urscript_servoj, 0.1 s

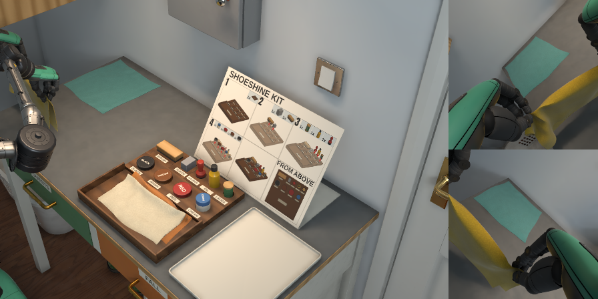R joints 73 18 -69 102 35 -90 63, 511 53 140, 1 1 -100, 99 16 1, 0, tips 15 34 125, 24 48 125, 7 49 126, -10 43 56, -22 42 51. L joints 75 71 -64 120 63 -69 41, 507 241 170, -1 0 -100, -99 15 1, 0, tips 20 -45 122, 23 -59 124, 6 -45 124, -10 -43 56, -22 -42 50. Torso joints 240. Base. Camera -67 -1407 1172, 51 57 -65, 74 -67 1
servoj([1.2776, 0.3075, -1.2062, 1.7875, 0.6102, -1.5795, 1.1025]) # right
rq_move(255) # right
set_thumb([0.015, 0.034, 0.125]) # right
set_index([0.024, 0.048, 0.125]) # right
set_middle([0.007, 0.049, 0.126]) # right
set_ring([-0.010, 0.043, 0.056]) # right
set_little([-0.022, 0.042, 0.051]) # right
servoj([1.3093, 1.2395, -1.1144, 2.0911, 1.0997, -1.2061, 0.7163]) # left
rq_move(255) # left
set_thumb([0.020, -0.045, 0.122]) # left
set_index([0.023, -0.059, 0.124]) # left
set_middle([0.006, -0.045, 0.124]) # left
set_ring([-0.010, -0.043, 0.056]) # left
set_little([-0.022, -0.042, 0.050]) # left
set_torso([0.240])
set_base([0.000, 0.000, 0.0000])

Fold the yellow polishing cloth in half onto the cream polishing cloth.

servoj([1.3124, 0.3200, -1.1773, 1.8127, 0.6541, -1.6195, 1.0926]) # right
set_thumb([0.018, 0.065, 0.113]) # right
set_index([0.019, 0.035, 0.119]) # right
set_middle([0.004, 0.035, 0.118]) # right
set_ring([-0.010, 0.044, 0.055]) # right
set_little([-0.021, 0.041, 0.052]) # right
servoj([1.3421, 1.2103, -1.0998, 2.1112, 1.1115, -1.2662, 0.7450]) # left
set_thumb([0.018, -0.062, 0.114]) # left
set_index([0.022, -0.051, 0.122]) # left
set_middle([0.005, -0.036, 0.118]) # left
set_little([-0.021, -0.041, 0.051]) # left
set_base([0.000, 0.000, -0.0001])
